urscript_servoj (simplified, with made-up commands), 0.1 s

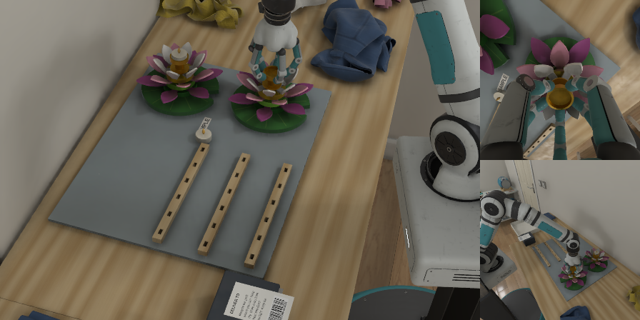R joints 49 28 102 0 50 167, 415 -400 123, 0 0 -100, -81 59 0, 41, tips 0 -28 146, 27 -9 146, 17 23 147, -17 24 146, -27 -9 146. Torso joints 622. Base. Camera 479 1027 1246, 0 -71 -71, -100 -3 3
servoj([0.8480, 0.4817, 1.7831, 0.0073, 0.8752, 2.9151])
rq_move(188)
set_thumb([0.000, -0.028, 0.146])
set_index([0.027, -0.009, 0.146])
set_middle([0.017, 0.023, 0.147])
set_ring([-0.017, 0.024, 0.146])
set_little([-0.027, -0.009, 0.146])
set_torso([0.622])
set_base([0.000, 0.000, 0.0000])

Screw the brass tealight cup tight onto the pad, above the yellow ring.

servoj([0.8469, 0.4848, 1.7780, 0.0062, 0.8788, 2.9215])
rq_move(191)
set_thumb([0.000, -0.029, 0.146])
set_index([0.028, -0.009, 0.146])
set_middle([0.017, 0.024, 0.147])
set_ring([-0.017, 0.025, 0.146])
set_little([-0.028, -0.009, 0.146])
set_base([0.000, 0.000, -0.0001])
